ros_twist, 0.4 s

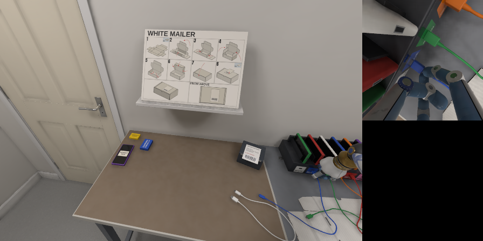R 601 -399 48, 33 0 -94, -94 -1 -33, 14, tips 0 27 99, 6 6 144, -6 6 144. Base. Camera 25 165 720, 79 13 -60, 17 -99 0

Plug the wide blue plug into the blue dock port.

twist: {linear: {x: -0.001, y: -0.004, z: 0.000}, angular: {x: 0.00, y: -0.45, z: 0.00}}
gripper: {position: 0.000}
thumb: {thumb_x: 0.000, thumb_y: 0.000, thumb_z: 0.000}
index: {index_x: 0.000, index_y: 0.000, index_z: 0.000}
middle: {middle_x: 0.000, middle_y: 0.000, middle_z: 0.000}
cmd_vel: {linear: {x: 0.000, y: 0.000}, angular: {z: 0.000}}
